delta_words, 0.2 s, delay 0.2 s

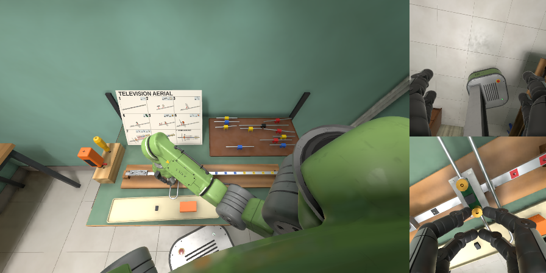R -160 693 255, -2 100 -6, 91 0 -41, 14, tips 18 -16 147, 18 15 146, -18 8 144, -18 -8 144. L -484 639 -311, 0 100 0, -15 0 99, 126, tips 18 74 147, 18 -74 147, -18 -74 147, -18 74 147. Base. Head -25 55. Camera 773, 0 82 57, 100 0 0

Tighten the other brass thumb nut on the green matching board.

R right 15 ccw 54 open 5t500497500i500503500m500507501r500493501 L right 0 B500500500
